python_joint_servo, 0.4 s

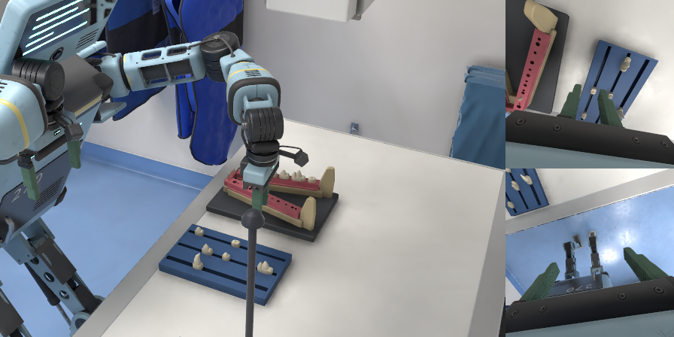R joints 149 36 -74 131 -48 98 -79, 271 -125 296, 0 0 -100, 0 -100 0, 110. L joints 134 30 -105 84 -75 85 -122, 573 174 138, -1 0 -100, 11 -99 0, 30. Torso joints 393. Base. Camera 1052 -907 1015, -35 76 -55, 90 44 3
right.servo_j([2.601, 0.634, -1.292, 2.281, -0.842, 1.702, -1.381])
right.gripper.move(0.110)
left.servo_j([2.334, 0.527, -1.828, 1.460, -1.317, 1.489, -2.138])
left.gripper.move(0.030)
torso.move(0.393)
base.move(0.000, 0.000, 0.000)

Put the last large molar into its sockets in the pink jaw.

right.servo_j([2.602, 0.633, -1.291, 2.280, -0.840, 1.702, -1.380])
left.servo_j([2.234, 0.265, -1.823, 1.126, -1.327, 1.465, -2.269])
